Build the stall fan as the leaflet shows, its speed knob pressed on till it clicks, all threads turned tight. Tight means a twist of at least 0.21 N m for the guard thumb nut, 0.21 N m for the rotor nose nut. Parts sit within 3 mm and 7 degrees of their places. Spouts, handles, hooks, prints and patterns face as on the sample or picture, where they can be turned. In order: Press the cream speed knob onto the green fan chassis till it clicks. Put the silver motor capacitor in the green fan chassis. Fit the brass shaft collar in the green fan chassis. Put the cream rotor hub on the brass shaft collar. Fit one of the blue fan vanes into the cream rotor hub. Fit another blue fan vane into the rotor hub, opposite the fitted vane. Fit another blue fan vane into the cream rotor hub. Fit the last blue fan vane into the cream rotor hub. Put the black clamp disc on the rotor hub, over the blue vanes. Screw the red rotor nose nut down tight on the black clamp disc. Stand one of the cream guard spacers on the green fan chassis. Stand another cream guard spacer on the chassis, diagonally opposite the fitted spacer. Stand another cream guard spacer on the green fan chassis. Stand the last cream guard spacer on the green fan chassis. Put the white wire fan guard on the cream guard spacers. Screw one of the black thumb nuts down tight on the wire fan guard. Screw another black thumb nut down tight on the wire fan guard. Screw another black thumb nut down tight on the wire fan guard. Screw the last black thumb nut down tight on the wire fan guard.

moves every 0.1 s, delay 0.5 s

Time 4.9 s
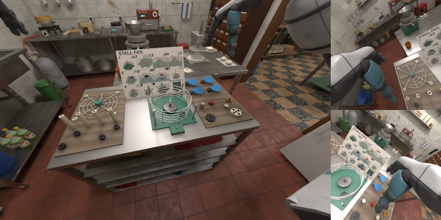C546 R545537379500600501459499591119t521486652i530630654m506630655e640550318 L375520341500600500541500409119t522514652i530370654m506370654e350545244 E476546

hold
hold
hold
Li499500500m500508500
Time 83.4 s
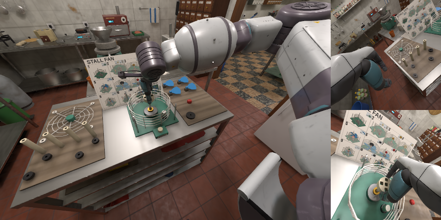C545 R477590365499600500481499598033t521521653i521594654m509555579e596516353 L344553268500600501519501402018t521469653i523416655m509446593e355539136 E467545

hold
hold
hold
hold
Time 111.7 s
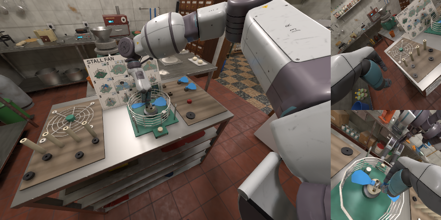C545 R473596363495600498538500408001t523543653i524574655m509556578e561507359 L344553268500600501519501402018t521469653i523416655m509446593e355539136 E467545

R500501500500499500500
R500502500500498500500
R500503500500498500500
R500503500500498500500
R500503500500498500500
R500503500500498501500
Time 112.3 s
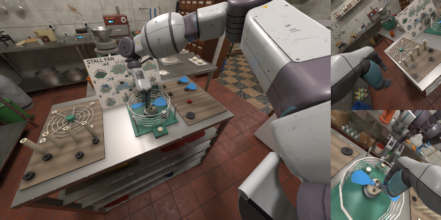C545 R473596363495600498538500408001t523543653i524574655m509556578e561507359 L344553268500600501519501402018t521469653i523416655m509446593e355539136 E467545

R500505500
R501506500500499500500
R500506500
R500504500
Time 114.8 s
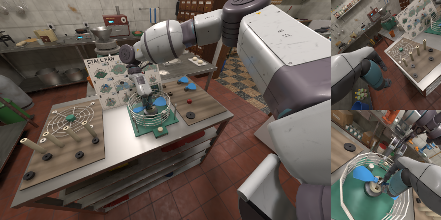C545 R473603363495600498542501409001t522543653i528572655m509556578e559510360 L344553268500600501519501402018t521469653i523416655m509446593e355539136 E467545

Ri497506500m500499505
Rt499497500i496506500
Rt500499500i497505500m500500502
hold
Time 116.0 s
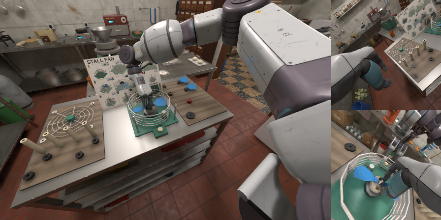C545 R473603363495600498543500410010t523537653i530580655m509554586e559510360 L344553268500600501519501402018t521469653i523416655m509446593e355539136 E467545

R497499499t500499500
R498495500
R499491500
R500483500
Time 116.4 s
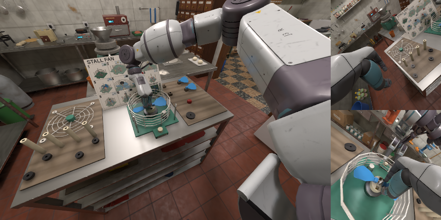C545 R473603363495600498543500410010t521537653i523580654m509554593e559510360 L344553268500600501519501402018t521469653i523416655m509446593e355539136 E467545

R501474501
R505463505500501500500
R512459512500501499500e512482494
R523468523501501499500e518485494
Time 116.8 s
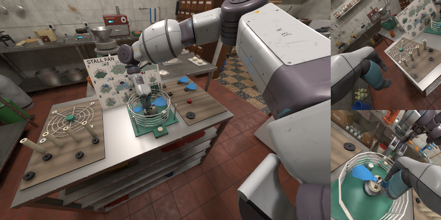C545 R472602363495600498543500410014t521534653i523582654m509555593e558509360 L344553268500600501519501402018t521469653i523416655m509446593e355539136 E467545

R533483532500501499500e521494496
R538497538500501498500
R539506540
R539510539
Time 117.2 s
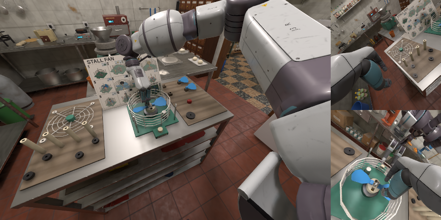C545 R473592364495600498543501409014t521534653i523582654m509555593e560505359 L344553268500600501519501402018t521469653i523416655m509446593e355539136 E467545

R539510538501501499500e516508500
R539509538e513507500
R539509539501500498500e510508500
R539510539501500498500e508510501
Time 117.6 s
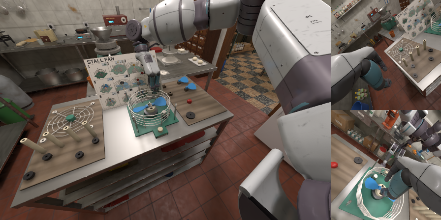C545 R485582376496600499541500409014t521534653i523582654m509555593e569502357 L344553268500600501519501402018t521469653i523416655m509446593e355539136 E467545

R538510539501501498500e506510501
R538510539e503508501
R538510539
R537510537502500498500
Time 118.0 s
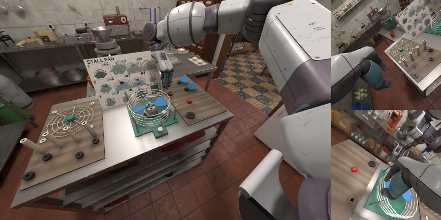C545 R501586393497600499540500408014t521534653i523582654m509555593e576506357 L344553268500600501519501402018t521469653i523416655m509446593e355539136 E467545

R533512533502501498500
R523514523
R514516514
R506515507
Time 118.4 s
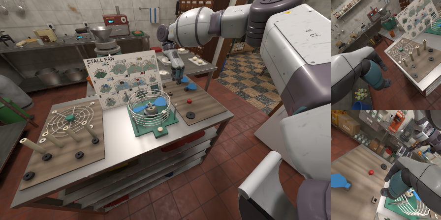C545 R518590409498600499539499408014t521534653i523582654m509555593e579510357 L344553268500600501519501402018t521469653i523416655m509446593e355539135 E467545

R502511502
R500507500
R500504500
hold
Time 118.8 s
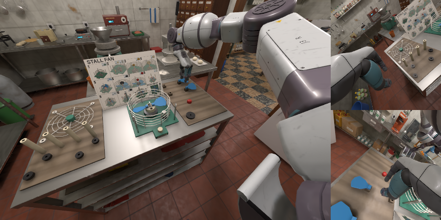C545 R532595422500600499538500408014t521534653i523582654m509555593e578515359 L344553268500600501519501402018t521469653i523416655m509446593e355539135 E467545

hold
hold
hold
hold
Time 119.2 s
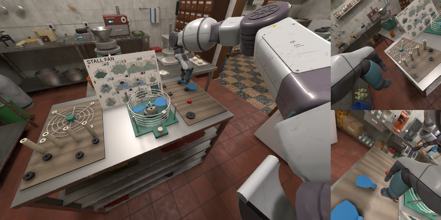C545 R534599424500600500538500408014t521534653i523582654m509555593e577518359 L344553268500600501519501402018t521469653i523416655m509446593e355539136 E467545

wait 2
R505506502500499500500
R510513503500498500500e501502500
R513519504500497500500
R512520504
R508519503500499500500
R504515501
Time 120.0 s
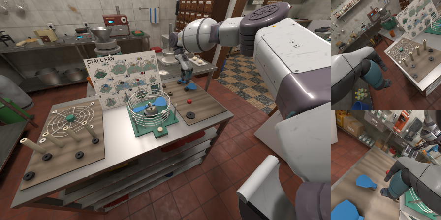C545 R534600424500600501539500408014t521534653i523582654m509555593e577518359 L344553268500600501519501402018t521469653i523416655m509446593e355539136 E467545

R501510500
R500507500t500502500
R499504500t500504500i500497501
R500503500
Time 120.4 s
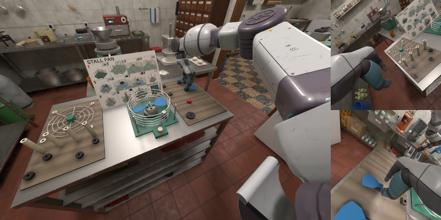C545 R539608426500600500541500409014t521534653i523582654m509555593e578521360 L344554268500600501519501402018t521469653i523416655m509446593e355539136 E467545

Rt500501500i500499500
R500501500t501506499i501495499m500500499
Rt500501500i500497500m500499500
Rt500504500i501495500
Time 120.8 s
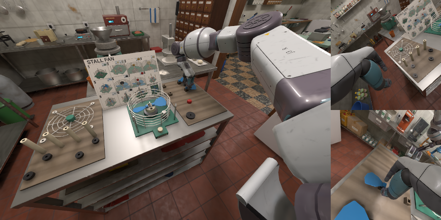C545 R539612426500600500542500409013t521535653i523582654m509555593e577523360 L344554268500600501519501402018t521469653i523416655m509446593e355539136 E467545

Rt500503500i501495500
Rt500504500i501494500
Rt500501499i500497499
Rt500506498i501493497m500500497
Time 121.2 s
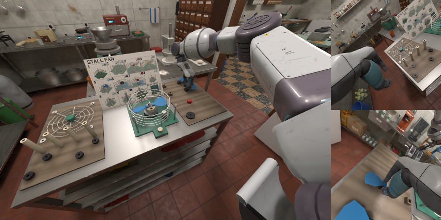C545 R539613426500600500542500409006t522540653i524578655m509555593e577523360 L344554268500600501519501402018t521469653i523416655m509446593e355539136 E467545

Rt501511497i502489496m500499496
R500500500t501513496i502488496m500499496
Rm500500496
Rm500500496
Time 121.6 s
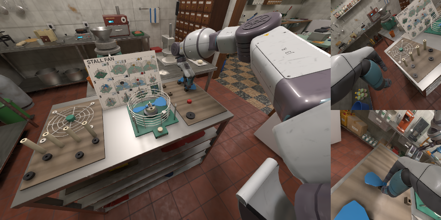C545 R539613426500600500542500409002t522541653i524575656m509554593e577523360 L344554268500600501519501402018t521469653i523416655m509446593e355539136 E467545

Rt501511497i502488496m500500496
Rm500500496
R500498500
R500490500m500500496
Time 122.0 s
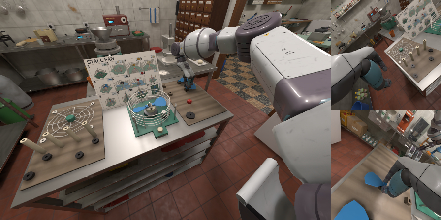C545 R539613426500600500542500409000t521542653i524574655m509553589e577523360 L344554268500600501519501402018t521469653i523416655m509446593e355539136 E467545

R499481500500499500500
R497476497500495500500
R492475493500491500500m500501498
R481478483500487499500e501480496
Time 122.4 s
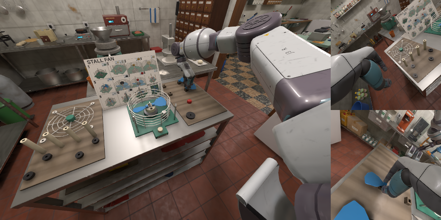C545 R539613426500600500542500409001t521542653i524574655m509553584e577523360 L344554268500600501519501402018t521469653i523416655m509446593e355539136 E467545

R470480474500483499500
R464482469500481500500t503511497m500502499
R464482468500481500500
R465483468500481500500e493481497
